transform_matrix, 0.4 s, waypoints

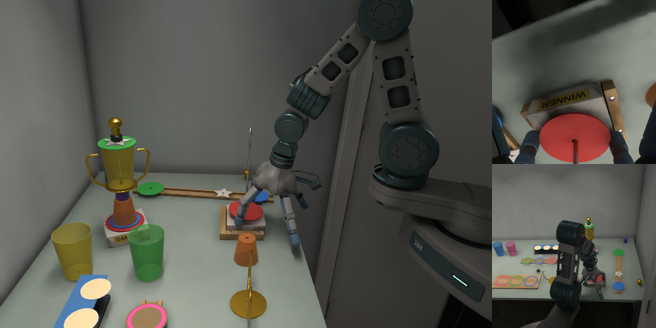R 422 -278 42, 13 -10 -99, 98 19 11, 160, tips 0 -126 136, 130 0 132, 0 78 159, -77 0 159. Base. Camera 746 457 553, -31 -86 -41, -95 31 5
matrix: -0.171 0.976 0.134 0.422 0.978 0.185 -0.099 -0.278 -0.121 0.114 -0.986 0.042; gripper: 0.160; thumb: 0.000 -0.126 0.136; index: 0.130 0.000 0.132; middle: 0.000 0.078 0.159; ring: -0.077 0.000 0.159
base: 0.000 0.000 0.000

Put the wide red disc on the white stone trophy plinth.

matrix: -0.167 0.978 0.123 0.423 0.980 0.178 -0.087 -0.278 -0.107 0.106 -0.989 0.040; thumb: 0.000 -0.125 0.137; middle: 0.000 0.086 0.158; ring: -0.082 0.000 0.159
base: 0.000 0.000 0.001
